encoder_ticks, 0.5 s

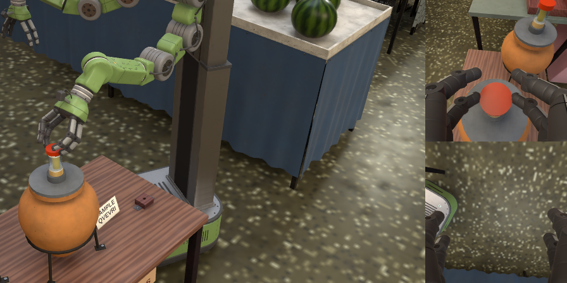R joints 32 17 34 60 129 141 150, 522 -451 328, 6 4 -100, 56 -83 0, 126, tips 18 -74 147, 18 74 147, -18 74 147, -18 -74 147. L joints 30 2 58 55 21 -76 112, 651 521 451, 67 38 -64, 50 -87 0, 37, tips 18 26 146, 18 -26 146, -18 -28 147, -18 28 147. Torso joints 775. Base. Camera 936 1762 1344, -45 -69 -56, -87 49 10
2410,2242,2440,2728,3517,3656,3759,126,18,-74,147,18,74,147,-18,74,147,-18,-74,147,2385,2070,2706,2673,2290,1183,3320,37,18,26,146,18,-26,146,-18,-28,147,-18,28,147,775,0,0,2048

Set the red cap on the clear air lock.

2410,2242,2439,2728,3517,3655,3760,126,18,-74,147,18,74,147,-18,74,147,-18,-74,147,2384,2067,2689,2670,2280,1209,3312,37,18,26,146,18,-27,146,-18,-8,141,-18,11,142,775,0,0,2048
